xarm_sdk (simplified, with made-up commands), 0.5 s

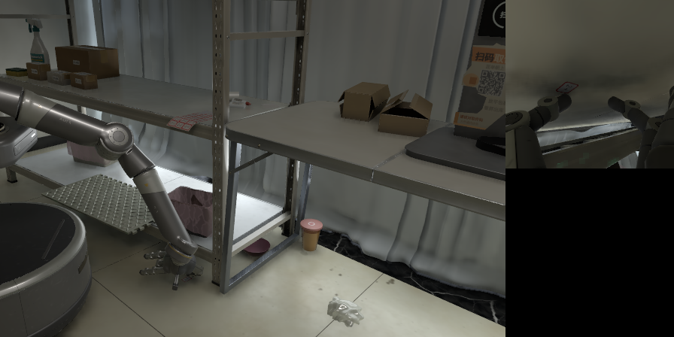R 589 120 24, -6 65 -76, -97 15 20, 59, tips 0 -42 166, 30 125 157, 0 40 169, -30 125 157. Camera 614 -1237 957, 17 92 -36, 99 -16 3
arm.set_servo_cartesian([588.8, 120.5, 23.7, 165.4, 38.2, -107.7])
arm.set_gripper_position(327)
arm.move_thumb(0.0, -41.6, 166.1)
arm.move_index(30.3, 124.6, 156.8)
arm.move_middle(0.0, 40.3, 169.1)
arm.move_ring(-30.3, 124.7, 157.0)

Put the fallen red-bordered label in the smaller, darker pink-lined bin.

arm.set_servo_cartesian([586.1, 116.5, 22.8, 165.1, 38.3, -107.2])
arm.set_gripper_position(326)
arm.move_thumb(0.0, -41.5, 167.0)
arm.move_index(30.3, 124.7, 156.7)
arm.move_middle(0.0, 40.4, 169.0)
arm.move_ring(-30.3, 124.7, 157.2)
